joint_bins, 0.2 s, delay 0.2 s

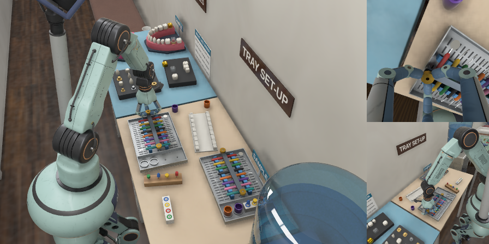R joints -56 29 114 -11 32 149, 233 376 43, 0 2 -100, 10 -99 -2, 19, tips 0 -19 132, 15 8 132, -14 8 132. Torso joints 272. Base. Camera 212 -934 1168, 10 73 -67, 99 -16 -2

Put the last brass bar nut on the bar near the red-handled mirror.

128 127 128 128 128 128 7 128 128 128 128 128 128 128 128 128 128 128 128 128
